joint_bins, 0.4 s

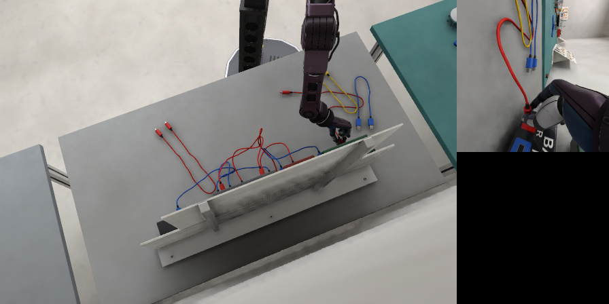R joints 29 83 -112 69 -86 -46 137, 269 -615 897, 36 -62 -69, 86 50 0, 3, tips 15 27 105, 13 48 106, 6 38 53, -8 36 47, -18 35 43. Torso joints 823. Base. Camera -47 -1071 2058, -6 30 -95, 99 15 -2

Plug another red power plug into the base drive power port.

129 125 128 116 115 130 144 0 128 128 128 128 128 128 128 128 128 128 128 128 128 128 128 128 128 128 128
